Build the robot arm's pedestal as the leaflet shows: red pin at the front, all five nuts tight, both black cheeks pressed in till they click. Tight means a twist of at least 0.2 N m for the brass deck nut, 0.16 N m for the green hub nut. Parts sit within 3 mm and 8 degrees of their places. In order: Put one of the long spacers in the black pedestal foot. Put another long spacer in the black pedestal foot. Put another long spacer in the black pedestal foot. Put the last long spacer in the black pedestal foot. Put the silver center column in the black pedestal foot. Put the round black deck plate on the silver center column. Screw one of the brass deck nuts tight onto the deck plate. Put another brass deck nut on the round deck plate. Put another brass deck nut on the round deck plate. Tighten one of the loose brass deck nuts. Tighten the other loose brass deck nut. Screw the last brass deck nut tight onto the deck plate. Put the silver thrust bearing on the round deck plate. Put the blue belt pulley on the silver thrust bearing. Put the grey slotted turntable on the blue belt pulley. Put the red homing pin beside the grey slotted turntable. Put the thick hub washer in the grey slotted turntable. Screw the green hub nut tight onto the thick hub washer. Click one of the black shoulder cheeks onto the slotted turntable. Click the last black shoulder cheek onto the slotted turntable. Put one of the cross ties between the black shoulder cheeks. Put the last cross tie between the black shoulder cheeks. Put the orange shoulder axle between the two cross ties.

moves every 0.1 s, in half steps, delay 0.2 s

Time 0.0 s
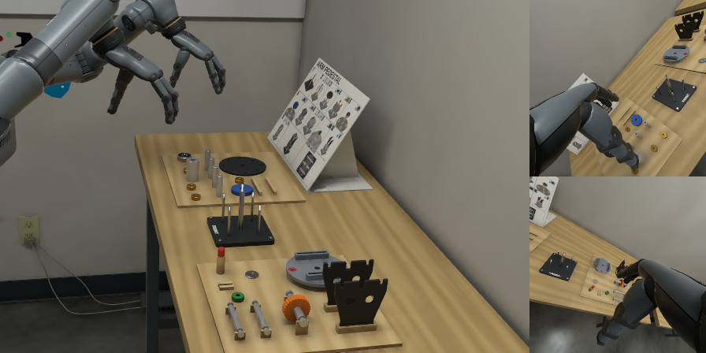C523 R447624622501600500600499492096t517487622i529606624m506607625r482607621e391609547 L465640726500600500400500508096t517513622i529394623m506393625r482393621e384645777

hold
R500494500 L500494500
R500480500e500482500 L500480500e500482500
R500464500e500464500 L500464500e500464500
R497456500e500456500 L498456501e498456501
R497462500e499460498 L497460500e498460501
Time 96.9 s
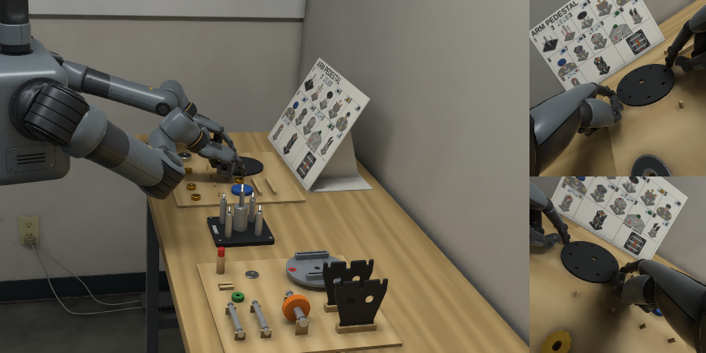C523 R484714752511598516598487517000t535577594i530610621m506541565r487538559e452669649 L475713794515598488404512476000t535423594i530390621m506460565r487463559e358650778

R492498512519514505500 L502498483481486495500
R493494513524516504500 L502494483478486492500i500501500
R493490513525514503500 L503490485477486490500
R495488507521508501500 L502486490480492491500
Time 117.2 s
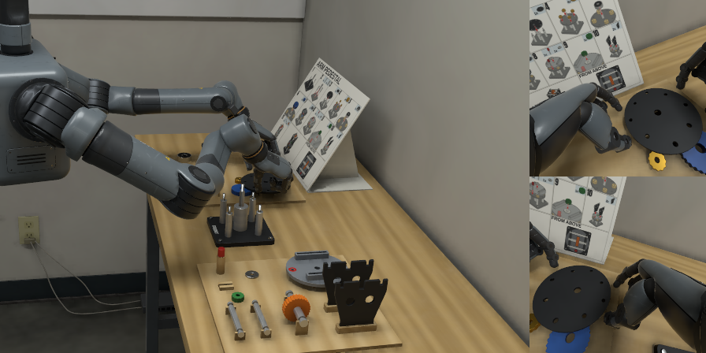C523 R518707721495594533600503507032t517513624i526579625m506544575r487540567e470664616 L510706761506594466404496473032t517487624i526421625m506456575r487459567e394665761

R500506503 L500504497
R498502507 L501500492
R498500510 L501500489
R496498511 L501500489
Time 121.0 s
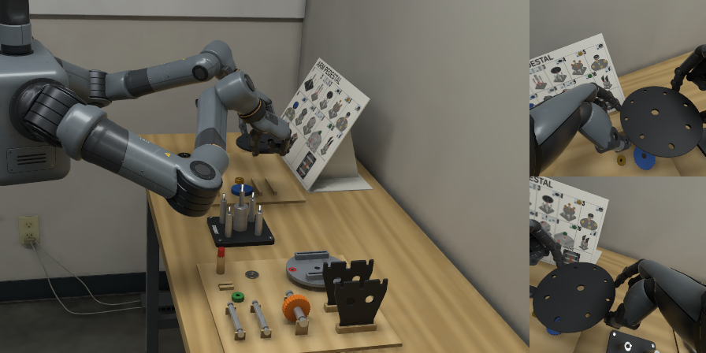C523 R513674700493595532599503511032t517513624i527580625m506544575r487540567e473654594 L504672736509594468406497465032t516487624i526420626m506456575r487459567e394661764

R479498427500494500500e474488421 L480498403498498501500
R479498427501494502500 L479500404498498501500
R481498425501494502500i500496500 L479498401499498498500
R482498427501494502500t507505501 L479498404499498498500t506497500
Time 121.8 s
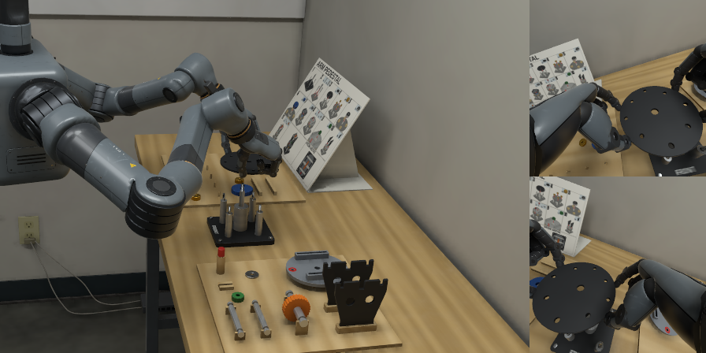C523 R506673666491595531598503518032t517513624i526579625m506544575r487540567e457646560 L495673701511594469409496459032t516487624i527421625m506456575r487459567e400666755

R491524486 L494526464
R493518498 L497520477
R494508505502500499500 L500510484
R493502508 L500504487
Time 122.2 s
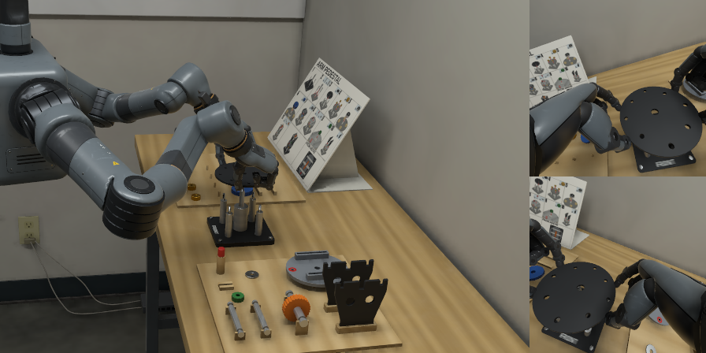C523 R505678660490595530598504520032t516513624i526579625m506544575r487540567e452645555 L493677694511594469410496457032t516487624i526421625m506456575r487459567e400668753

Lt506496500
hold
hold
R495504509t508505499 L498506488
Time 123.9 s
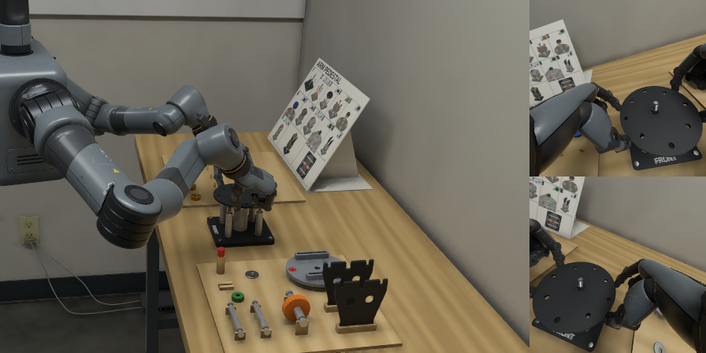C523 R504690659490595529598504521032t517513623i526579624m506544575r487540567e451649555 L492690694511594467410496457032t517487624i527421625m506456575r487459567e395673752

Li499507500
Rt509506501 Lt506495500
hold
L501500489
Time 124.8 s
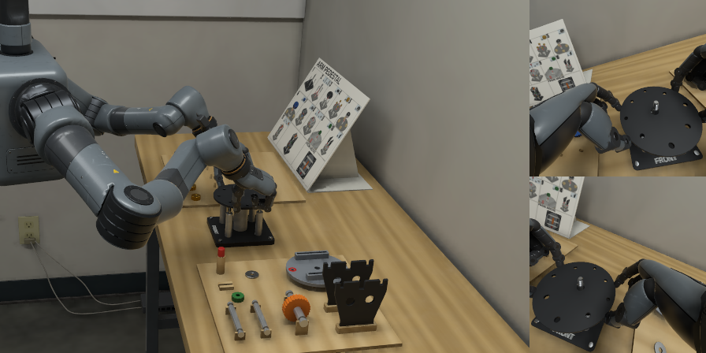C523 R504691659490595529598504520032t517513624i526579625m506544575r487540567e450650555 L492691694511594467410496457032t517487624i526421625m506456575r487459567e395674752

R493514511 L500514487e497500500
R495514509504500499500 L500514487
R495510509 L500512487
R493506511 L500508487
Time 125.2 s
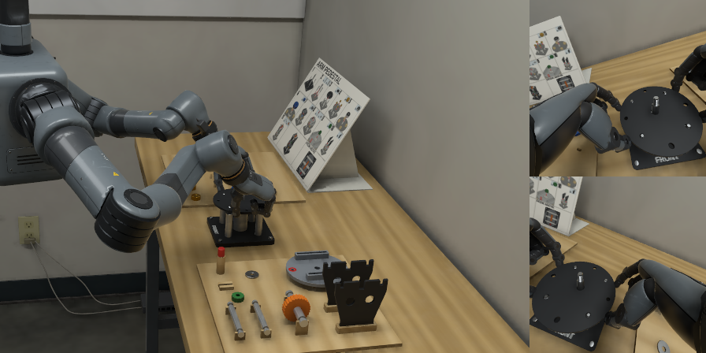C523 R504694659490595529598504520032t517513624i526579625m506544575r487540567e449651555 L493694694511594468410496457032t517487624i526421625m506456575r487459567e394674752

hold
R495500509 L500500487
hold
hold
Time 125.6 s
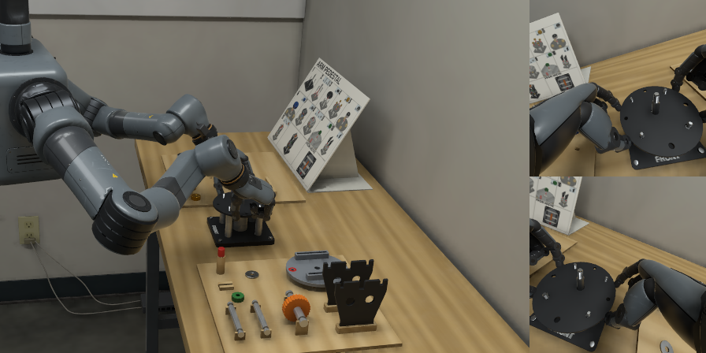C523 R504696659490595529598504520032t517513624i526579625m506544575r487540567e449652555 L493695694511594468410496457032t517487624i526421625m506456575r487459567e394674752

R497498505t509504500i500499500 L499500493t507498500i500504499
R498498501t509503500 L499500498t507499500i500503499
R501498494t508502500i500500499 L497498505499502498500
R501496489 L496498511t505500500i500502500
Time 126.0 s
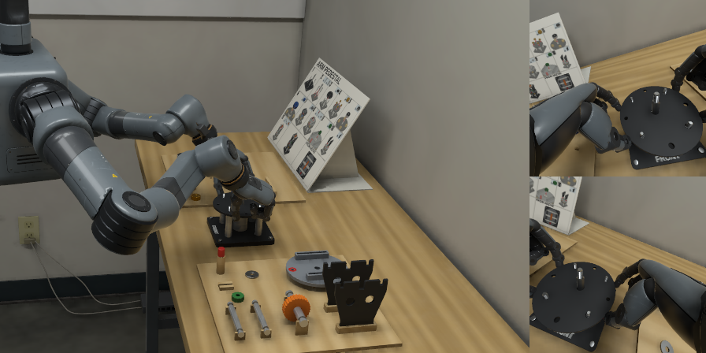C523 R504696659490595530598504521032t518513624i526579625m506544575r487540567e449651555 L492695694511594468410496458032t518487624i526421625m506456575r487459567e393674752

R501496486t504501500i500503500 L494496515i500499500
R504494486t501500500 L495494517t500501500i500496501
R504484489t496497500i500503501 L497486513t496502500i501495501
R502474493t493496500 L498476510t494502500
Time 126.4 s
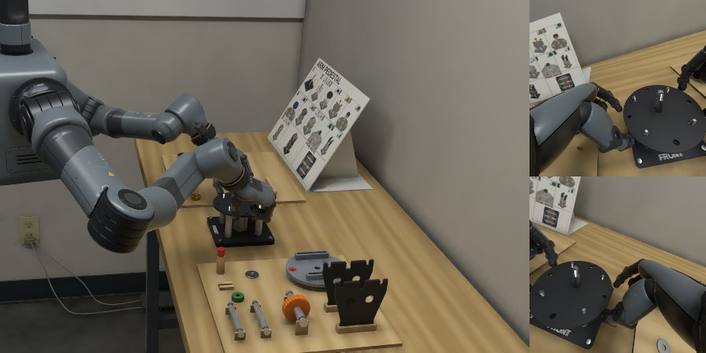C523 R505696656490595531598504521031t524514624i527580624m506544575r487540567e447649553 L491695697511594467409496458031t523487624i526423624m506456575r487459567e391674754

R502472493497496500500 L493470511503504500500t495502500i500498500
R505472496497492497500t496498500 L489472514503510500500
R507478499496486495500 L484484521504514499500
R509488505495480494500 L477494526506520498500
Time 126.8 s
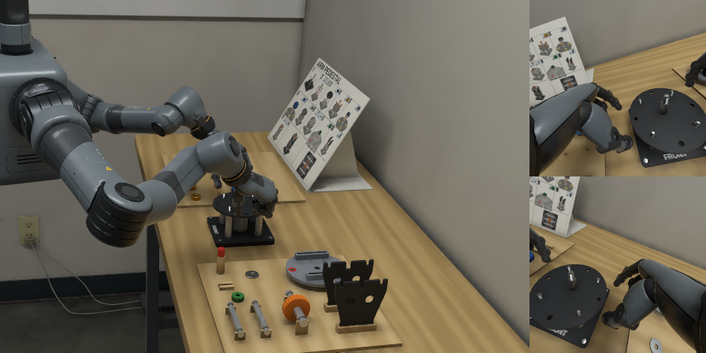C523 R505690655490595529597503522036t518511624i527582625m506544575r487540567e448645552 L490690699510594468408497460035t518489624i527418625m506456575r487459567e391672756

R512492506494474492500 L469500535509526498500
R515492506494470492500 L464500542510530500500
R515490509492468491500 L461500544512532498500e448470544
R513490507492466491500 L458500544512534498500
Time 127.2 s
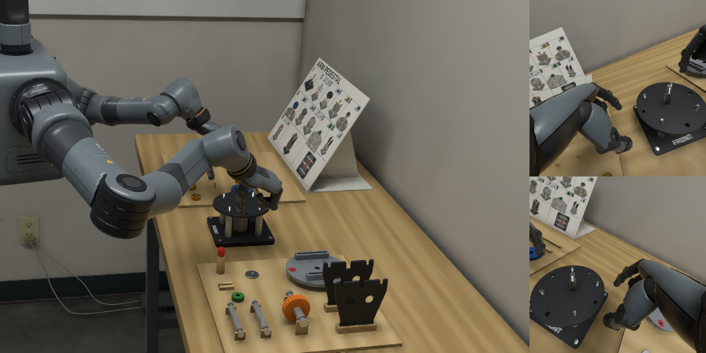C523 R508688655490597524593500538036t517510624i527582625m506544575r487540567e450641552 L485689706507596472403499476036t517489624i527418625m506456575r487459567e383669763

R513490507492466491500 L457500545512534498500
R516490507492466491500 L458500547510534497500
R515492506492466491500 L460500546510534500500
R515492506491466489500 L458500544510536500500
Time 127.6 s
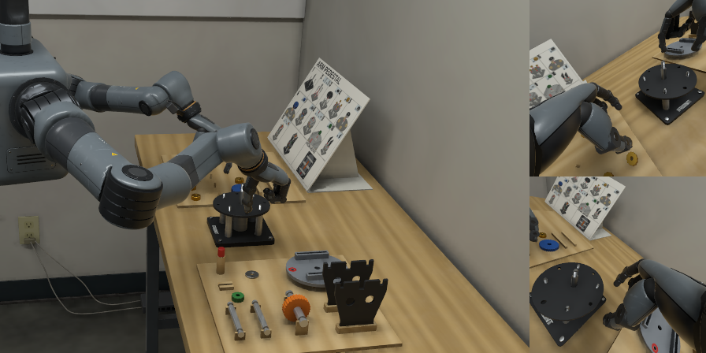C523 R511686656491598515580498560036t517510624i527582625m506544575r487540567e453638554 L476689716502598479400503501036t517489624i527418625m506456575r487459567e371661772

R516490507491466489500 L458500544512536498500
R515490509492466491500 L457500545512534498500
R513490507492468491500 L457500545512534498500
R512492506492470491500 L458502544512534498500
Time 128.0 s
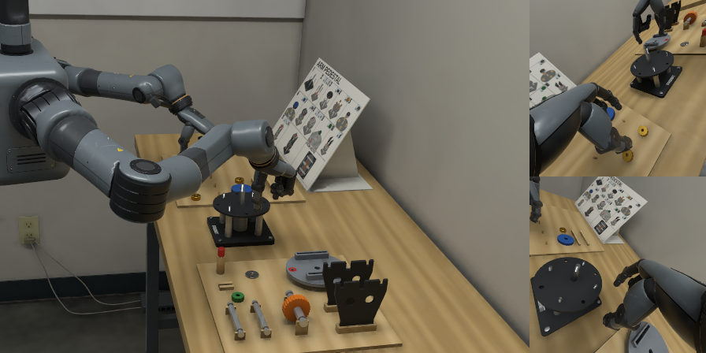C523 R514684657495600508564497577036t517510624i527582625m506544575r487540567e456637556 L468689725500599486403503524036t517489624i527418625m506456575r487459567e363654776

R509494505494476492500 L461500544512534498500
R508496504496482495500 L463500540510530500500
R506496501497488497500 L470500532507524499500
R503498500497492497500 L476502525507520499500
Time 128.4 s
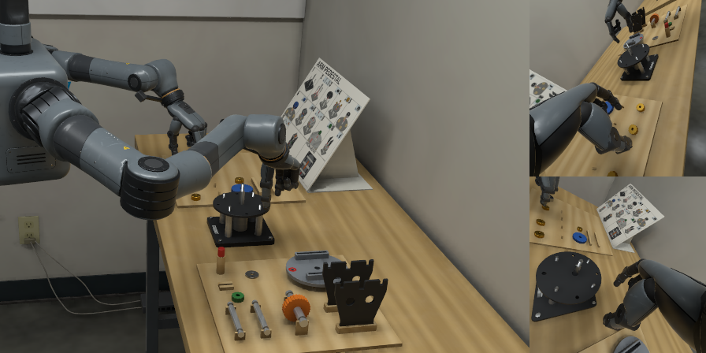C523 R517683659500600501544499590036t517510624i527582625m506544575r487540567e460637560 L458689736499600496414502550036t517489624i527418625m506456575r487459567e352643780

R501498502499496498500 L485500517506514501500
R500500500 L490500510503508500500
hold
L498500501
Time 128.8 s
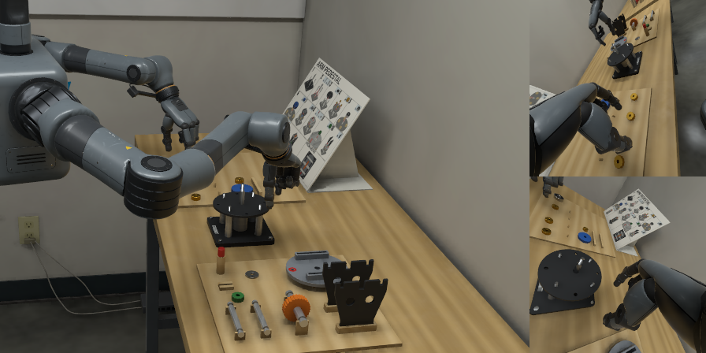C523 R518682659502600500539499592036t517510624i527582625m506544575r487540567e460637561 L454689741500600500421500561036t517489624i527418625m506456575r487459567e350640780

hold
hold
B500500495
B500500481
B500500462
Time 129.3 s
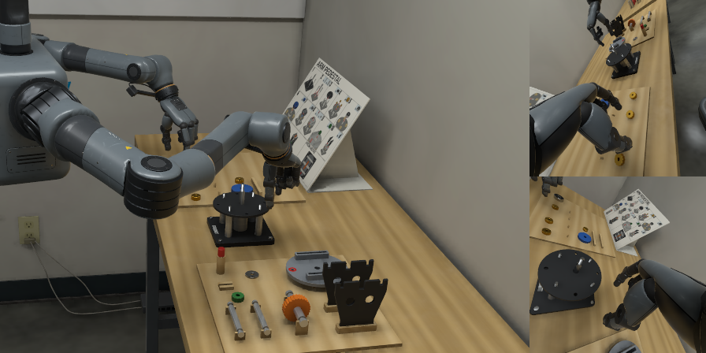C523 R518682658502600500540499592036t517510624i527582625m506544575r487540567e460637560 L454689741500600500421500562036t517489624i527418625m506456575r487459567e350640780

R502500496 L502500496 B500500447
R502500493 B500500441
B500500445
B500500456
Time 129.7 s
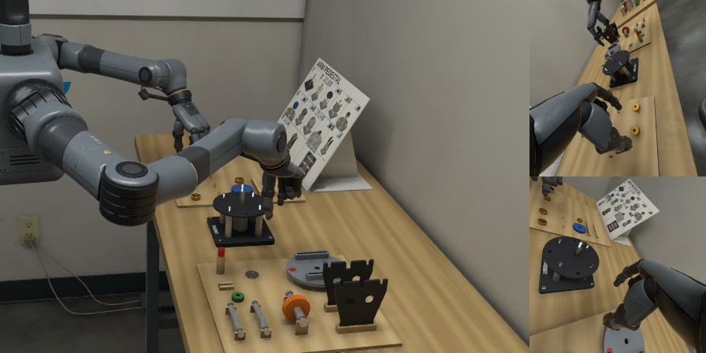C523 R518682637502600500552499585036t517510624i527582625m506544575r487540567e447637548 L466689728500600500431500572036t517489624i527418625m506456575r487459567e368640781

B500500475
L498500504
R499500506 L498500504
hold
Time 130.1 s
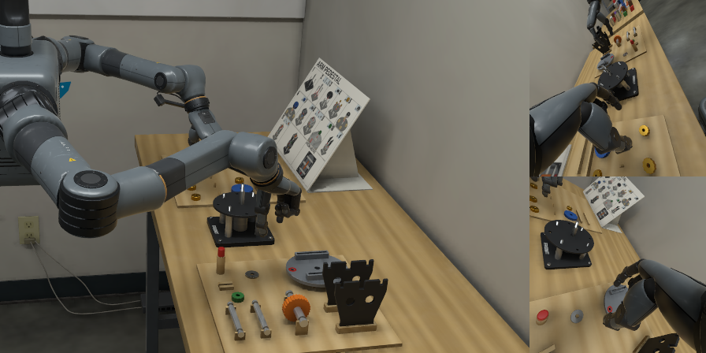C523 R516682623502600500560499580036t517510624i527582625m506544575r487540567e437637541 L472689718500600500438499578036t517489624i527418625m506456575r487459567e380640780

hold
hold
hold
Lt500501500i500499500
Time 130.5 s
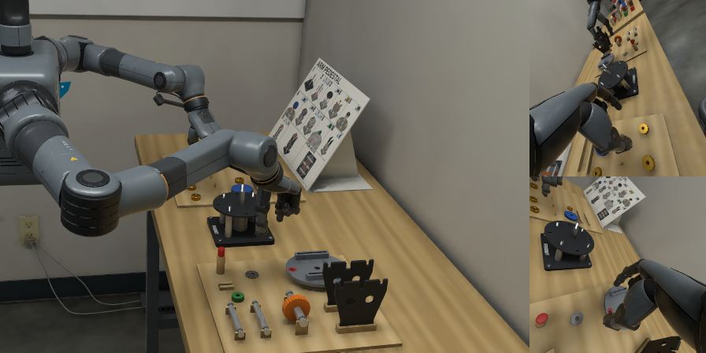C523 R516682624502600500559499581036t517510624i527582625m506544575r487540567e438637542 L472689719500600500437500578036t517489624i527418625m506456575r487459567e379640780

Lt500505501i501494501m500499509
Lt500513501i501485501m500489531
Lt500519499i502482500m500460547
Lt500518497i501485498m500447540
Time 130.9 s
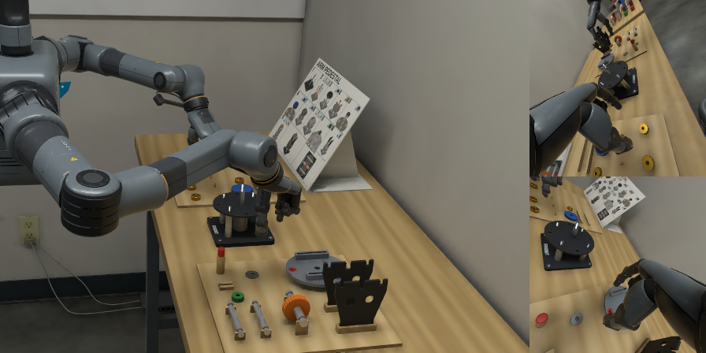C523 R516682624502600500559499581036t517510624i527582625m506544575r487540567e438637542 L472689719500600500437500578045t517495625i527411626m506456586r487459567e379640780

Lt500512497i501490497m500449520
Lm500471502
Lm500485499
Lm500494499
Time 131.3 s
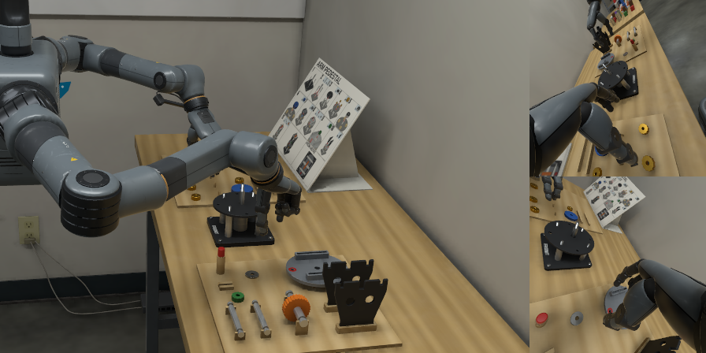C523 R516682624502600500559499581036t517510624i527582625m506544575r487540567e438637542 L472689719500600500437500578096t517512622i529395624m506399625r487459567e379640780

hold
Rt500498500i500503500m500500504
Rt500491501i501511501m500505522
Rt500482500i502519500m500527543
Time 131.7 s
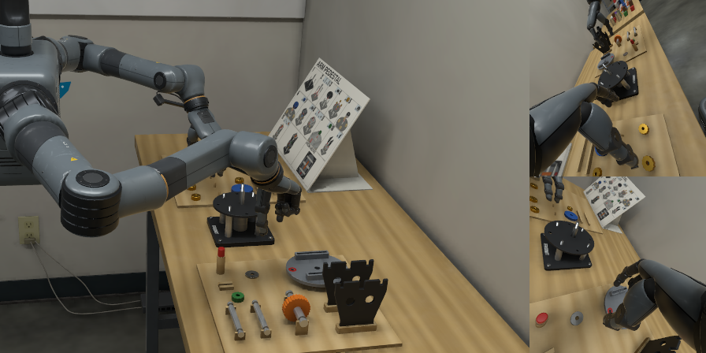C523 R516682624502600500559499581037t517510624i527583625m506544576r487540567e438637542 L472689719500600500437500578096t517513622i529394623m506393625r487459567e379640780

Rt500480498i502519498m500552544
Rt500485497m500553528
Ri501506498
Rm500520500
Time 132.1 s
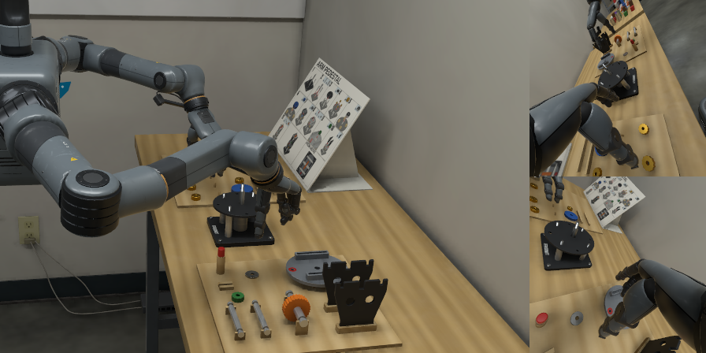C523 R516682624502600500559499581088t517490623i529602625m506587625r487540567e438637542 L472689719500600500437500578096t517513622i529394623m506393625r487459567e379640780

hold
hold
hold
hold
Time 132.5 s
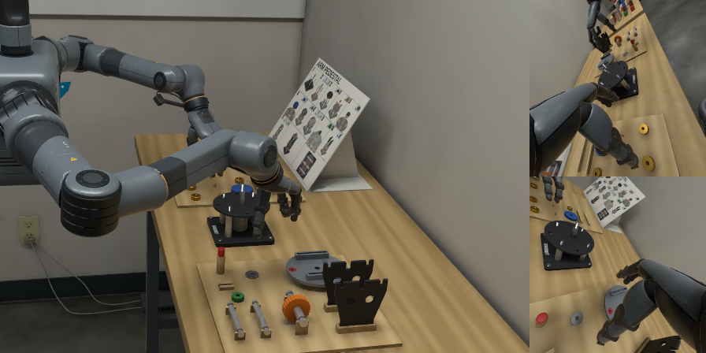C523 R516682624502600500559499581096t517487622i529607623m506607625r487540567e438637542 L472689719500600500437500578096t517513622i529394623m506393625r487459567e379640780

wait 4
R500496500498500501500t500509502i500498501m500498500 L499502498500504500500t500491502i499506502m500502500
R500492500t500514502i499492502m500492500 L497506497500508500500t500486502i499513502m500508500
R502498499498500501500t500518502i499488502m500488500 L495514497499514498500t500482501i498516501m500512500
R500504497t500513500i499489500m500488500 L492520493497520500500t500487500m500512500
Rt500511500i499490500m500488500 L490526490497528500500t500489500i499509499m500512500
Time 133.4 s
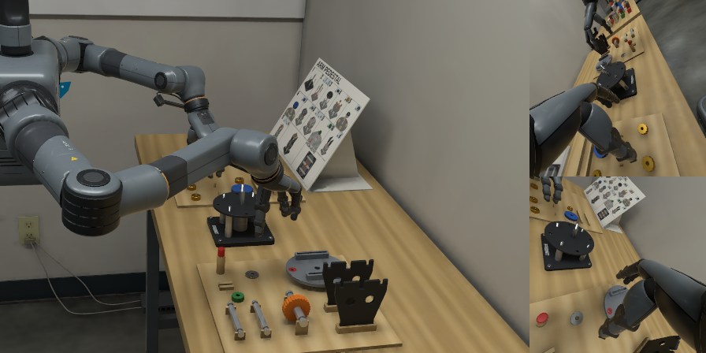C523 R516682624501600499559500581084t517500624i528599625m506600625r487540567e438637542 L471691719500600500442500581081t517500624i528406625m506400624r487459567e379641780

R500502500t500512500i499491500m500488500 L488530492497534500500t500490500i499511500m500512500
Rt500512500i499488500m500488500 L487530490496534498500t500489500i499513500m500512500
Rt500509500i499490500m500488500 L490528490496530498500t500493500i499511500m500512500
Rt500509500i499490500m500488500 L491526492499524498500i500505500m500511500
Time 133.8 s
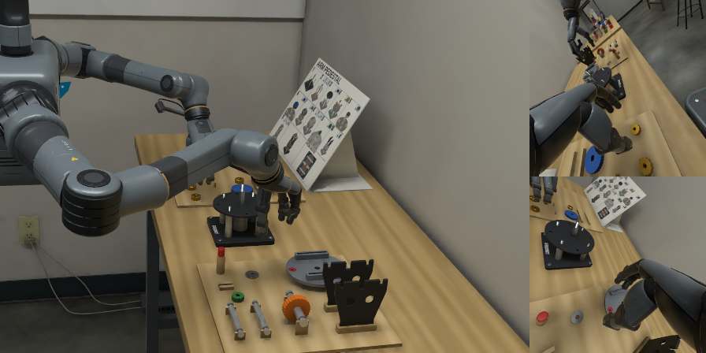C523 R516682624501600499559501581055t517514624i527586625m506585625r487540567e438637542 L469697717501600497462503593053t517487624i527419625m506415625r487459567e381645779

Rt500502500i499489500m500488500 L492522493500518500500t500498500i500503500m500505500
Rt500502500i500495500m500495500 L495522497500512500500t500498500m500504500
Rt500502500i499494500m500496500 L499520498t500501500i500501500m500501500
Rt500503500 L500512500t500496500i500503500m500504500r500500499
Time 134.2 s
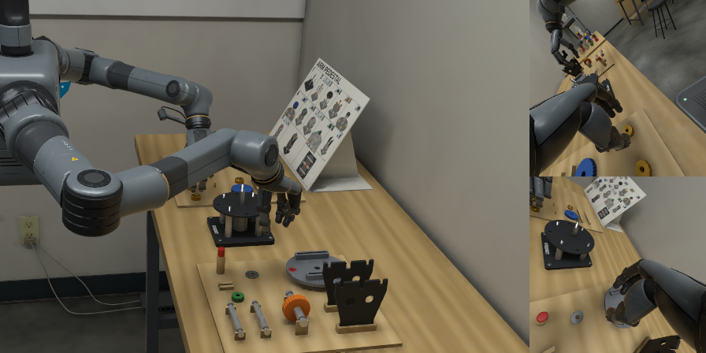C523 R516682624501600499559501581036t517520624i526574625m506572625r487540567e438637542 L467702715501600496476504597042t517483624i526425625m506424625r487459567e383648778

Rt500503499i500496499m500497499 Lt500498500i500501500m500501500r500501500
Rt501513497i499492498m500493498r500500498 Lt500494500i500502500m500502500
Rt500501500i500499500m500499500r500499500 Lt500499500i500499500m500499500
Rm500501501r500500501
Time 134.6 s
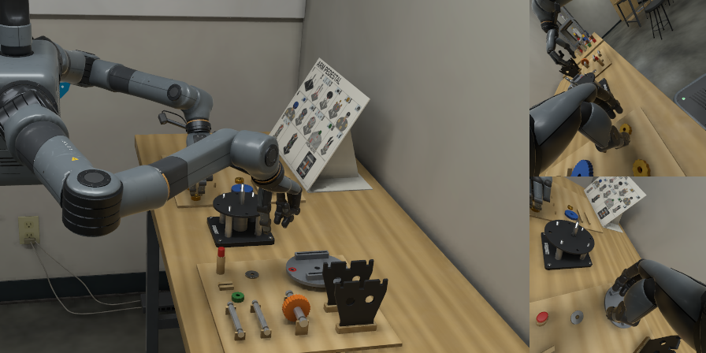C523 R516682624501600499559501581027t517525623i526569624m506569624r487540566e438637542 L467704715501600496476504597037t517480624i526427625m506427625r487460566e383649777

Rr500500501 Lt500502500
Li500499500
Rm500501500
L498502501t500497500i500503500m500503500
L501512504t500495500i500505500m500505500
L502522506t500495500m500505500
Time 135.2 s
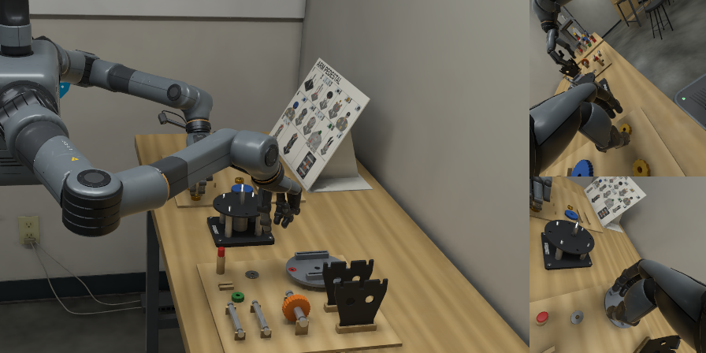C523 R516682624501600499559501581029t517524624i526569625m506570625r487540567e438637542 L467704715501600496476504597038t517481624i526426625m506426625r487460567e383649777

L504526505t500495500i500505500m500505500
L503522503t500496500i500505500m500505500
L501512502t500496500i500505500m500505500
L500504500t500496500i500505500m500505500
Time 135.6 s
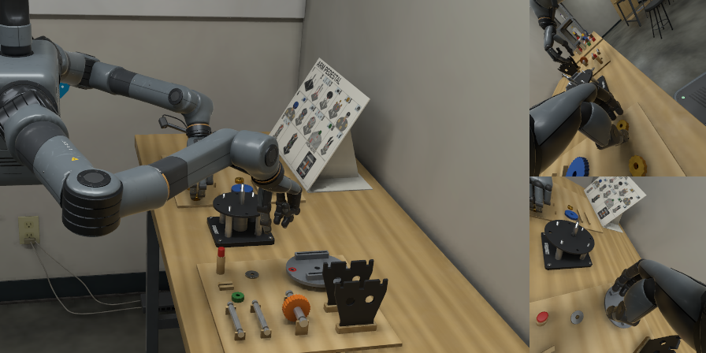C523 R516682624501600499559501581030t517524624i526569625m506570625r487540567e438637542 L468708716501600496476504597026t517475624i525432625m506432625r487460567e383651777

Lt500496500i500505500m500505500
Lt500495500i500505500m500505500
Lt500498500i500501500m500501500
Lt500493498i500502499m500502499r500500499
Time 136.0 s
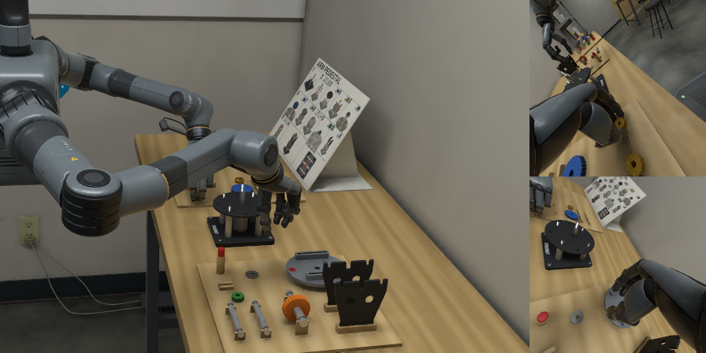C523 R516682624501600499559501581030t517524624i526569625m506570625r487540567e438637542 L468709717501600496476504597019t517473624i525438625m506438625r487460567e383651777

Lt501489497i500503499m500503498r500500497
Lt501488496i500504498m500504497
Lt501489497i500505498r500500497
Lt501489497i500506498m500506498r500500497
Lr500500497
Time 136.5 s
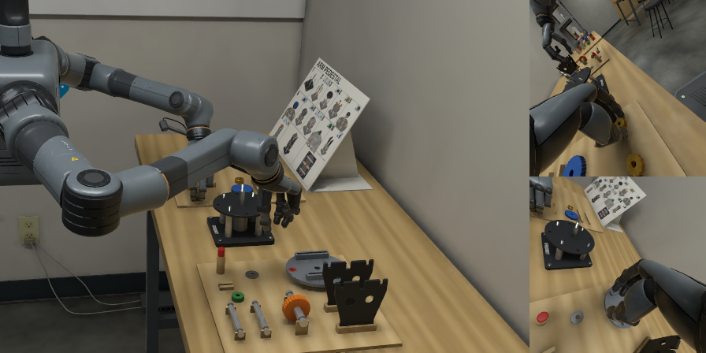C523 R516682624501600499559501581030t517524624i526569625m506570625r487540567e438637542 L468709717501600496476504597017t517471623i525438624m506438624r487460564e383651777

Lr500500497
hold
Lr500500497
L500498500
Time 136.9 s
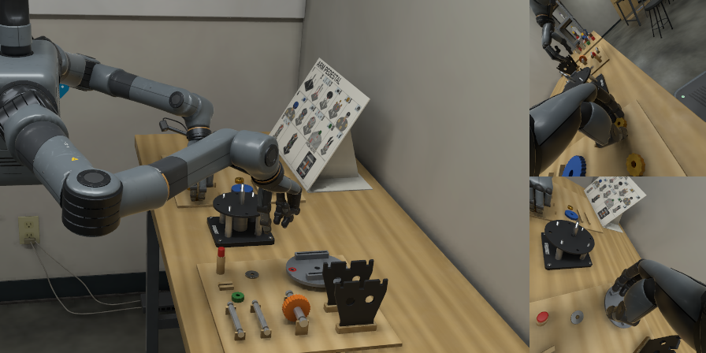C523 R516682624501600499559501581030t517524624i526569625m506570625r487540567e438637542 L468709717501600496476504597017t517471623i525438624m506438625r487460560e383651777

L500484497
L503468495r500499499
L507452487500496500500
L514444476498490501500t501491498i500505499m500505498
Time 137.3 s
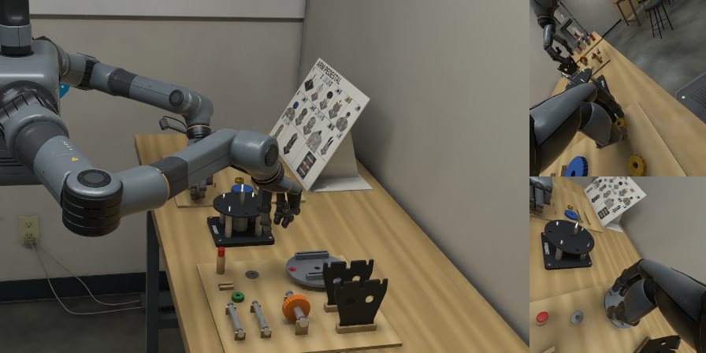C523 R516682624501600499559501581030t517524624i526569625m506570625r487540567e438637542 L468707716501600496476504597017t517471623i525438624m506438625r487460558e383651777

L520450461500486500500t500492498i500504499m500504498r500498499
L527460447500482500500
L534462434500478500500
L540456426500474500500
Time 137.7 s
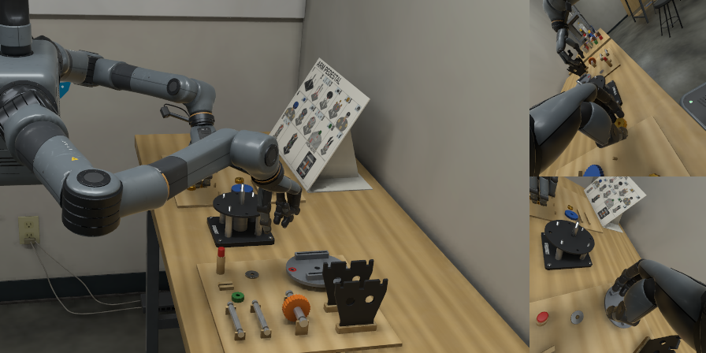C523 R516682624501600499559501581030t517524624i526569625m506570625r487540567e438637542 L472695708501600496467504594017t517472623i525438624m506438624r487458557e388649776

L540452419499472498500
L538452417499472498500t502490498m500505498
L538452417499472498500t502489498i500505499m500506498
L537452419500472500500
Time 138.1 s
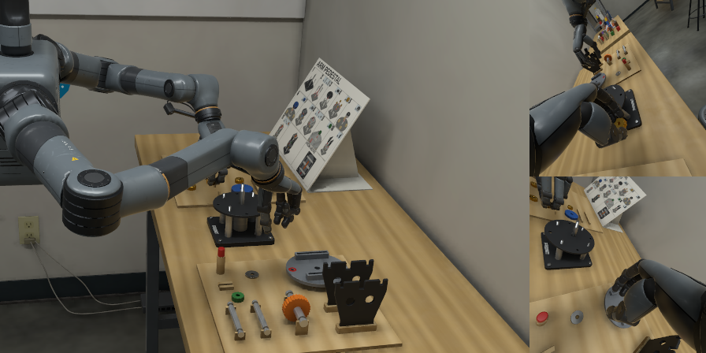C523 R516682624501600499559501581030t517524624i526569625m506570625r487540567e438637542 L480686691501600497449503586017t516471623i525438624m506438624r486457557e401652771

L537456421500472500500
L533460427499474498500t501489497
L526478437499478498500
L519500451500482497500
